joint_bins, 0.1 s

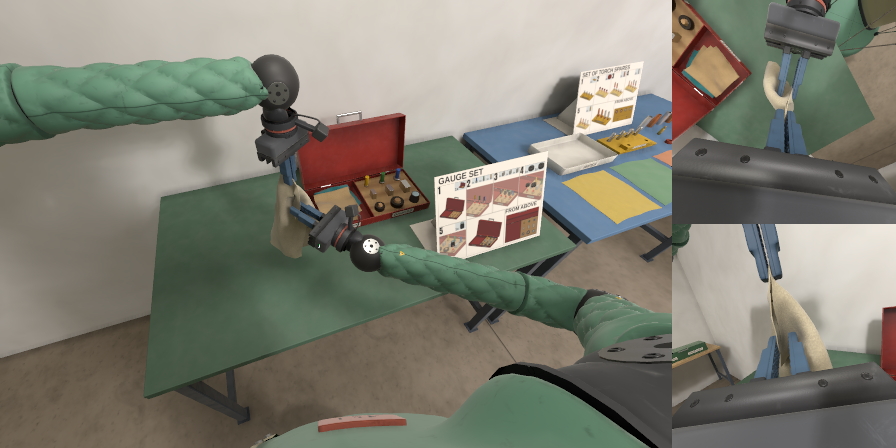R joints 19 47 -53 127 -59 -19 99, 637 -49 289, 72 67 17, 68 -73 0, 14. L joints 94 27 -94 113 92 -87 -51, 649 -42 379, -1 -1 -100, -68 73 0, 3. Torso joints 889. Base. Head -14 49. Camera 140 -22 795, 63 -16 -76, -25 -97 0

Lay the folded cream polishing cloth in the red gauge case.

128 128 128 128 128 128 128 19 128 128 128 128 128 128 128 2 128 128 128 128 128 128
